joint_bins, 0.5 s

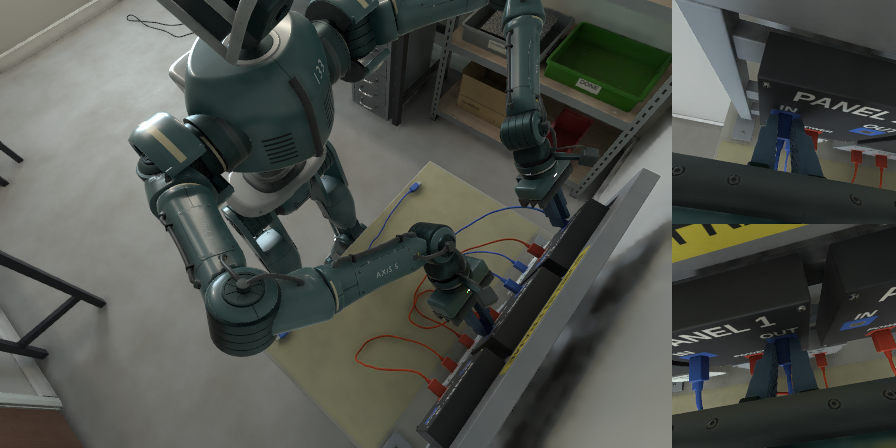R joints 103 17 -114 96 56 -63 -88, 582 -38 239, 66 1 -75, 1 -100 0, 15. L joints 109 50 -122 108 53 -51 -104, 579 241 243, 66 0 -75, 0 -100 0, 15. Torso joints 469. Base. Camera 540 -296 945, -37 30 -88, 74 67 -8

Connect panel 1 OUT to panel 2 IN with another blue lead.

128 128 128 128 128 128 128 70 128 128 128 128 131 128 126 70 128 128 128 128
